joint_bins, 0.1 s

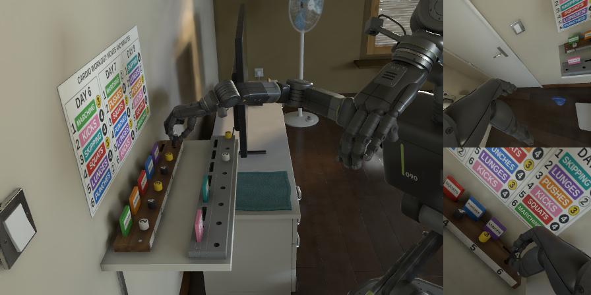R joints 127 94 -99 98 -127 49 -143, 542 -626 925, 39 -25 -89, 82 -35 45, 13, tips 15 31 124, 24 59 125, 6 61 125, -10 43 56, -22 42 51. L joints 154 27 -88 80 99 -99 53, 509 112 1179, 0 0 -100, -100 0 0, 96, tips 15 12 123, 21 -106 124, 4 -106 125, -13 -107 122, -28 -104 102. Torso joints 128. Base. Camera 1011 503 1501, -44 -77 -46, -85 52 -7

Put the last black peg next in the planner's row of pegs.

127 128 127 128 127 127 127 0 128 128 128 128 128 128 128 128 128 128 128 128 128 128 128 128 128 128 128 128 128 128 255 128 128 128 128 128 128 128 128 128 128 128 128 128 128 128 128 128 128 128
